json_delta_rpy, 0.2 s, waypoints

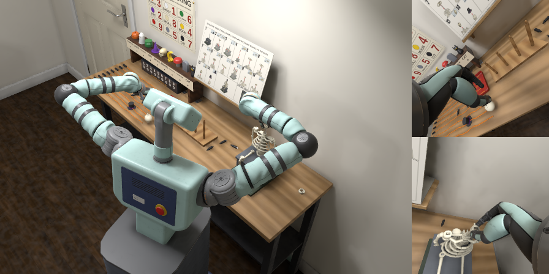R 522 -202 279, 16 12 -98, 64 -76 1, 5, tips 13 26 104, 13 50 105, 6 38 54. L 488 375 190, 0 -1 -100, -98 18 0, 12, tips 12 -22 105, 13 -57 105, 6 -36 63. Base. Camera -728 -596 1409, 64 35 -68, 49 -87 1

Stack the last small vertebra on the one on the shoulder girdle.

{"right": {"position": {"x": -0.6, "y": -0.3, "z": -4.4}, "grip": 0.00, "thumb": {"thumb_x": 0.3, "thumb_y": 5.7, "thumb_z": -1.2}, "index": {"index_x": 0.9, "index_y": -6.2, "index_z": -1.9}, "middle": {"middle_x": 0.0, "middle_y": -0.6, "middle_z": 0.6}}, "left": {"position": {"x": -0.1, "y": -0.3, "z": 0.1}, "grip": 0.14, "thumb": {"thumb_x": -0.1, "thumb_y": -0.1, "thumb_z": 0.0}, "index": {"index_x": -0.1, "index_y": 0.1, "index_z": -0.1}, "middle": {"middle_x": 0.0, "middle_y": -0.3, "middle_z": -0.4}}, "base": {"forward": -0.1, "left": -0.2, "turn_left": 0.0}}
